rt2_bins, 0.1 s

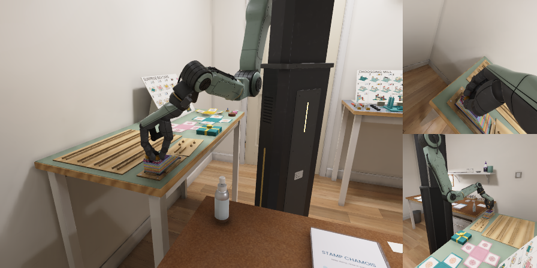R -60 519 74, -1 1 -100, 61 79 0, 4, tips 19 44 148, 31 69 150, 8 65 149, -13 52 67. Base. Camera -705 721 342, 84 -46 -30, -49 -87 -1

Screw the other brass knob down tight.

0 128 128 128 129 127 101 255 128 128 128 128 128 128 128 128 128 128 128 128 128 128 128
